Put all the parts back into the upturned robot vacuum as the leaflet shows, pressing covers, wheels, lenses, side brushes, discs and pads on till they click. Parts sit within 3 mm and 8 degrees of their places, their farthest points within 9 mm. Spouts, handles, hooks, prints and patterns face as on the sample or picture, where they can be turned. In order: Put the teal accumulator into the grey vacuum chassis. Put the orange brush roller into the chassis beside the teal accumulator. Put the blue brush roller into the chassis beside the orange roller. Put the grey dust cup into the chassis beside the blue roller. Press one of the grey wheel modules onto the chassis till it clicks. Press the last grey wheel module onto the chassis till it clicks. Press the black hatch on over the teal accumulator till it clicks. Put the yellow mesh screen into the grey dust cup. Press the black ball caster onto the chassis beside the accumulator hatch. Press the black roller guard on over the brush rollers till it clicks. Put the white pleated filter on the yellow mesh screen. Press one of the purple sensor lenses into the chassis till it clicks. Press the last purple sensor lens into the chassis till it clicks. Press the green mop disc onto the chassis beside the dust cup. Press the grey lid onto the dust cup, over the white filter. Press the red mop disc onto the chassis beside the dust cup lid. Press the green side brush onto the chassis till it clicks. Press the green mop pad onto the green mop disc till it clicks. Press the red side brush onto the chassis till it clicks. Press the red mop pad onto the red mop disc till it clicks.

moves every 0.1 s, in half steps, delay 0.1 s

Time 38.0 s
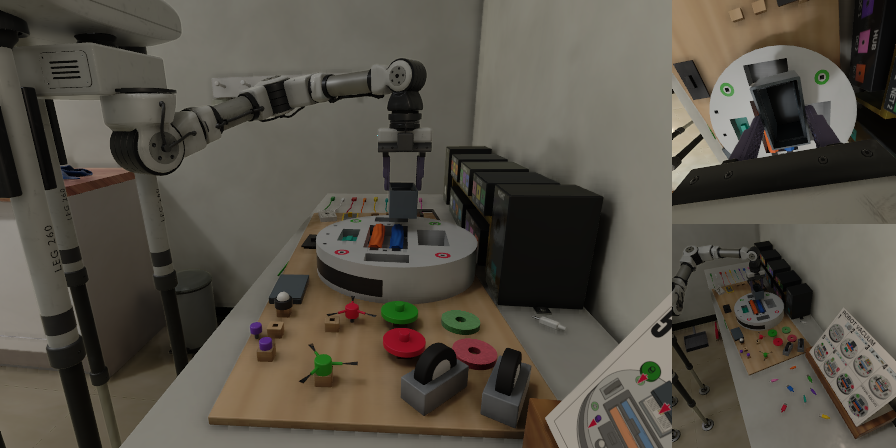C518 R539547452499600500599501489058e465494502

R551520414500506500500
R531528447
R513530478
R503520498
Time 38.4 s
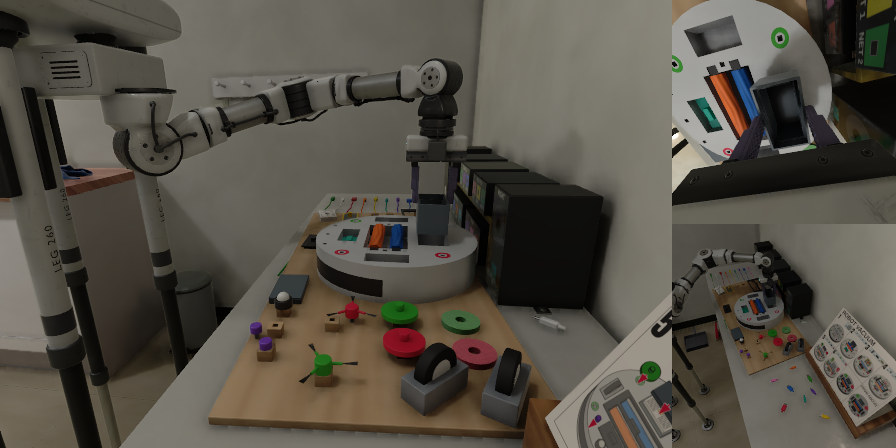C518 R549551434499600501599501483058e479496488

hold
hold
hold
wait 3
R500502500
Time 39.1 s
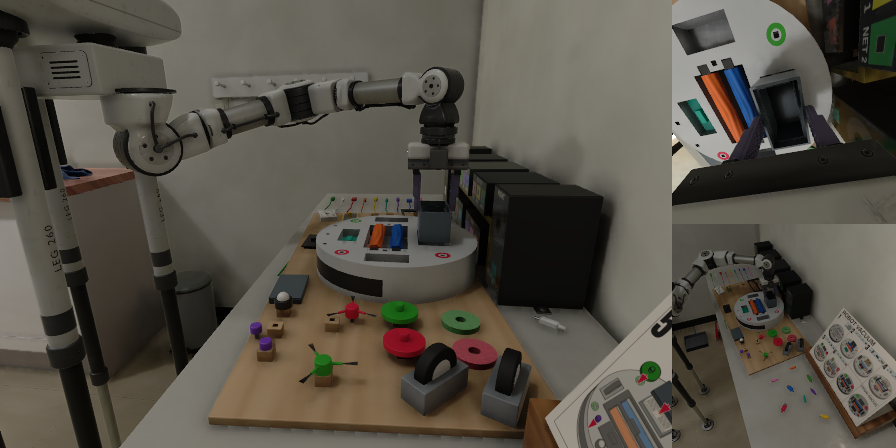C518 R550553434499600500599501484058e479498489

R500506500
R498510501
R498512501
R500508500
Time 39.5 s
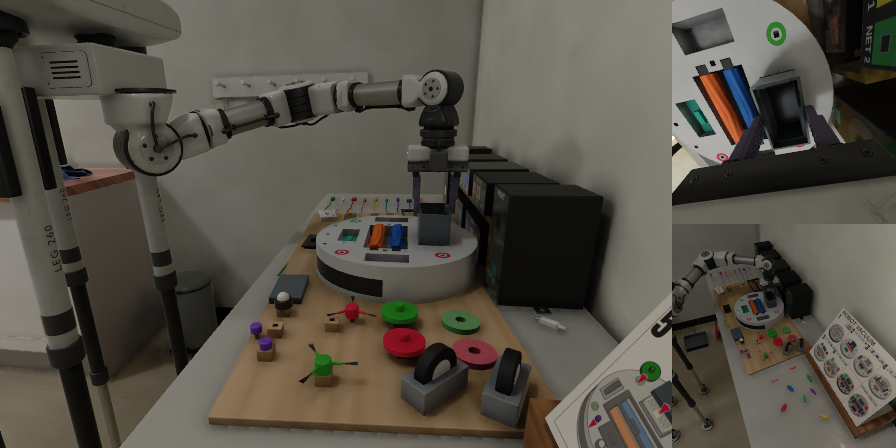C518 R550555434499600500599501484058e479498489

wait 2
R500498500
R500496500
hold
R503498501
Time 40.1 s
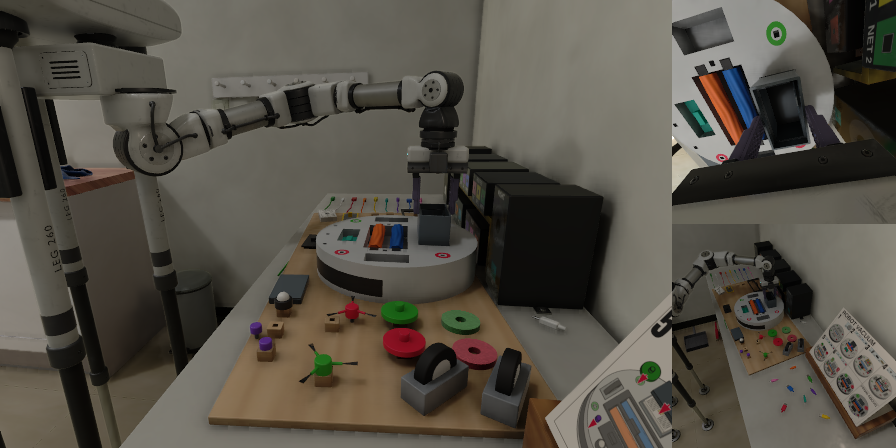C518 R550555434499600500599501484058e479498489

R503502501
R500506500
hold
R500502500
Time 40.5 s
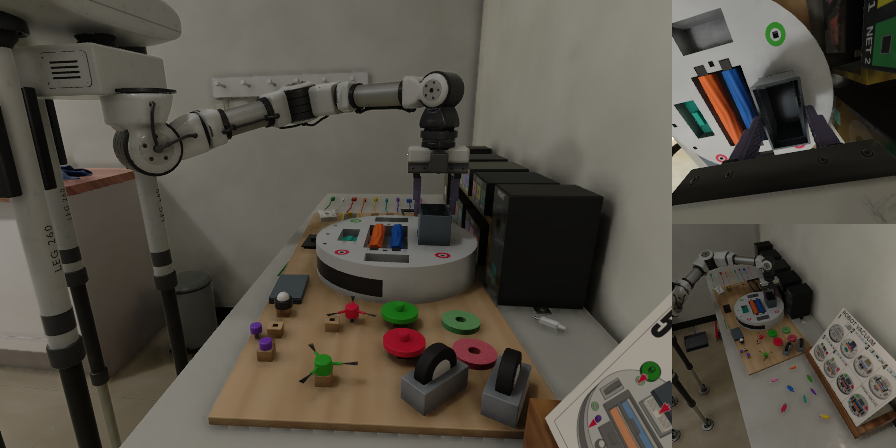C518 R550555434499600500599501484058e480498489

hold
hold
R500514500
R500528500
R500536500
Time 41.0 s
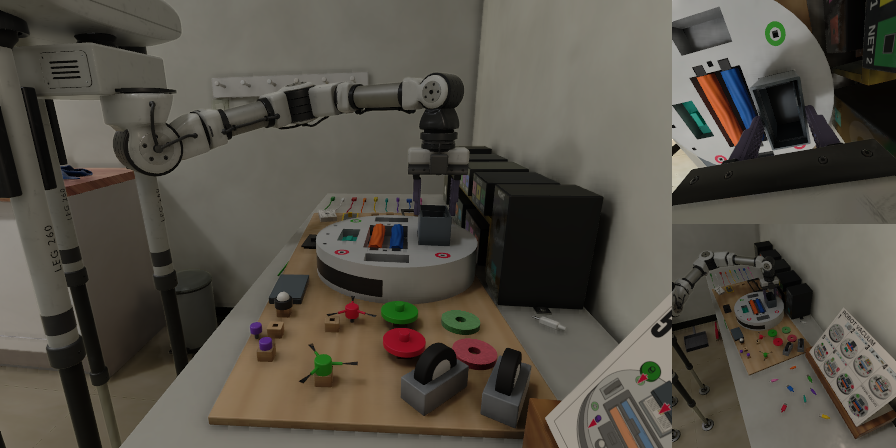C518 R550556434499600500599501484058e480499489

R500534500
R500534500
R500534500
R501524502
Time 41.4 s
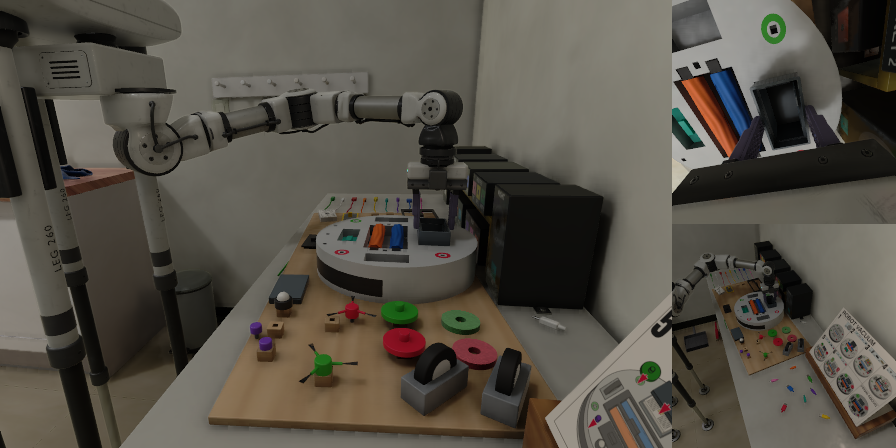C518 R550564434499600500599501484058e480503489

R500512500502500499510
R500504500501500497509
hold
hold
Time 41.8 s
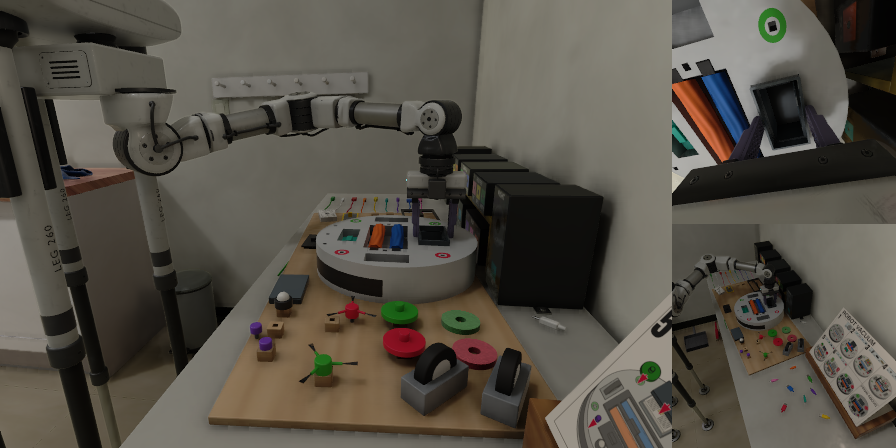C518 R550567434500600501599500483063e480504490

R500496500
R499476498
R497456488500502500500
R488458449500510500500
